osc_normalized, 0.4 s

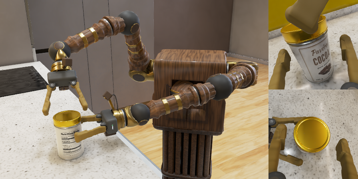R 620 -322 144, 63 37 -68, 50 -87 0, 100. L 618 -295 79, 57 -82 -4, -82 -57 0, 100. Camera 1283 90 467, -90 -26 -34, -27 96 -3

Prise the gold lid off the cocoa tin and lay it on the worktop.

[0.059, 0.033, -0.062, 0.001, 0.004, -0.012, -1.00, 0.048, -0.031, -0.018, 0.003, 0.006, -0.007, -0.20]
